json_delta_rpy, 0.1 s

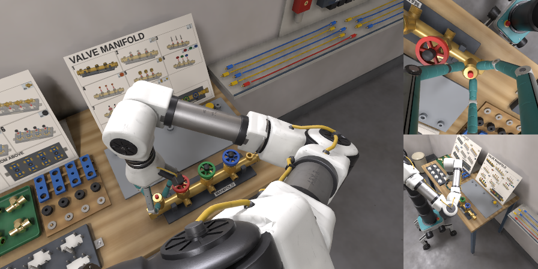R 329 -178 95, 0 0 -100, -19 98 0, 26, tips 0 -19 198, 16 9 199, -15 14 199. Base. Camera 10 -193 769, 55 -20 -81, -38 -92 -3

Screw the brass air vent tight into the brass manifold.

{"arm": {"grip": 0.16, "thumb": {"thumb_x": 0.0, "thumb_y": -1.2, "thumb_z": -0.1}}}
